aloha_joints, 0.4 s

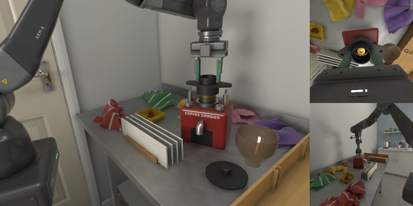R joints -4 49 53 0 78 -35, 697 -23 233, 0 0 -100, 63 -77 0, 58. Torso joints 460. Base. Camera 306 -564 396, 31 88 -35, 93 -36 -7
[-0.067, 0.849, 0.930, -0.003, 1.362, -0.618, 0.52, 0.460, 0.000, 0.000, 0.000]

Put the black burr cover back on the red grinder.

[-0.068, 0.857, 0.944, -0.003, 1.340, -0.618, 0.43, 0.460, 0.000, 0.000, 0.000]
